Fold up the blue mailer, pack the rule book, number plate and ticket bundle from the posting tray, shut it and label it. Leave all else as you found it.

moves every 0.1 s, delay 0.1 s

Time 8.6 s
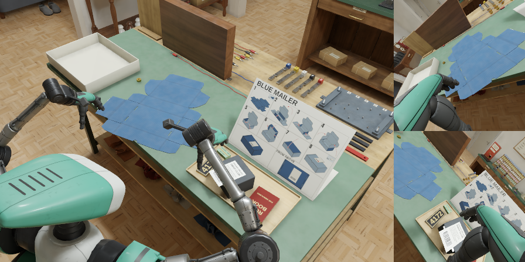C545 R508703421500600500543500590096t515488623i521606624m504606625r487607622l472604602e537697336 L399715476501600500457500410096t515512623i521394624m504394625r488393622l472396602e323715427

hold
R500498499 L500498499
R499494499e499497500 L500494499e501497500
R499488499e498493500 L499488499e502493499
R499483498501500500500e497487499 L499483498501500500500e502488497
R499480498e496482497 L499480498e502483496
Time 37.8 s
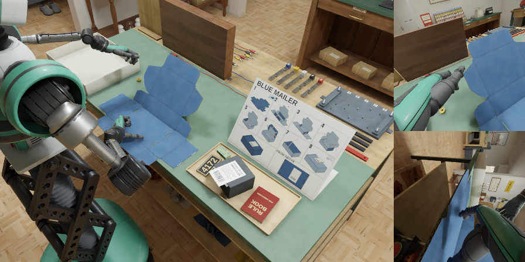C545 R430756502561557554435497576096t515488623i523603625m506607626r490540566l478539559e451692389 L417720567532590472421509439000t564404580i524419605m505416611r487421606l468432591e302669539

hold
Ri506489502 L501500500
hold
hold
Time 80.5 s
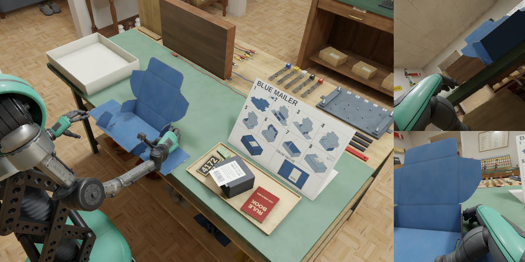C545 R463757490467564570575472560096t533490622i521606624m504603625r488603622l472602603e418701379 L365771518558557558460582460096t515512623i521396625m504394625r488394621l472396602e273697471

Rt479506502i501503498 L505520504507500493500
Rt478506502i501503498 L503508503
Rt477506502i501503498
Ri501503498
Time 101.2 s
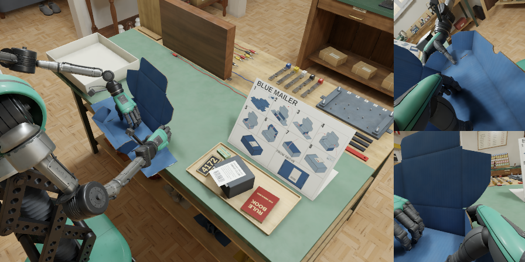C545 R454754490469566569576475559096t517488623i522607623m504605626r487606621l473602603e423697371 L420757512501600499431501572070t515495624i521412626m504410625r488407621l473406607e327682522

R500511504t494501500i500494502 L501507503t500501500e504499500
R502509508t490501500i500493502 L504507506i500497500
R503507510t487503501i500493502 L506507509
R504506511t486505501i499494502 L508507511t498501500
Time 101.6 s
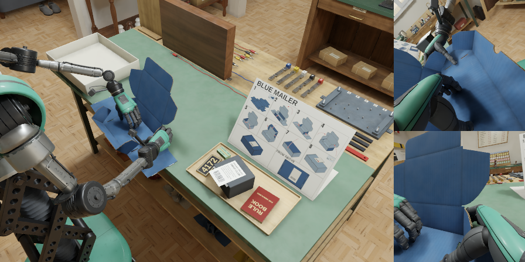C545 R455755490467566568576476560096t526485622i522601625m504605626r487606621l473602603e422698373 L420757512501600499431501572071t517496624i522411626m504409625r488407621l473406607e328681522

R505505511t485509503i499495502 L508507512
R506505512t483512504i500497501 L507506511m499499501
R503505509501498497500t482514504i500497500e492506511 L502507506500497500500
R500504507501495497500t479516504i501499500 L497507500500494500500
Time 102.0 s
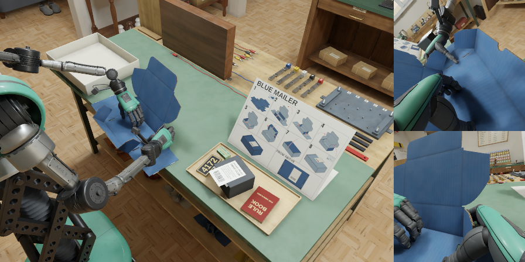C545 R457756493467566568577477560096t526481620i520597627m504605626r487606621l473602603e422698377 L423757515501600499431501572074t519498624i522409626m505409625r488407621l473406607e332681521

R498504506501494497500t477518504i501501499 L492507497500492500500
R497504506501494497500t474518503i502503499 L491507495500492501500
R497505505501493496500t473518502i502505498 L490507493500492501500t501499501
R497505505501493496500t472518502i502505498 L490507493499493501500
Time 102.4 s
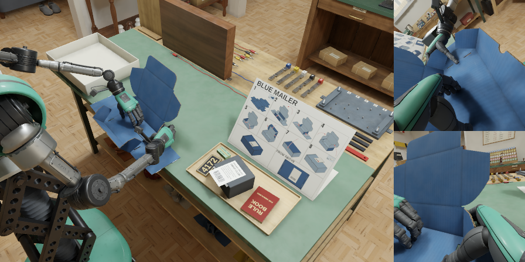C545 R457756495462565566573478565096t525484622i520597627m504605626r487606621l473602603e423698380 L422757514502600500424502565075t513499624i521409626m503410625r488407621l473406607e327681522

Rt472519502i502506498 L492507494499496501500
Rt471518501i503507498 Lt504499500
Rt471518501i503507498 Lt504496500i500501500m501500500
R501506502502499495500t470518500i503507498 Lt505493501i500502500
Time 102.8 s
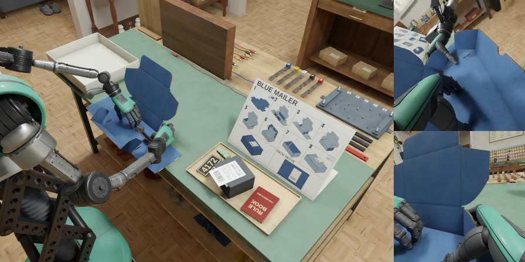C545 R456755495458565563570479569096t523487623i520600626m504605626r487606621l473602603e423698381 L420757512502600500420502560075t511499624i521409626m503409625r488407621l473406607e323682523

Rt469519500 Lt504494501
Ri501502499 Lt505496501i500501500
R502507501t472518500 L498506500t505497501
L496491499499502501500t505499501i500498501m501498501r500498500l500499500
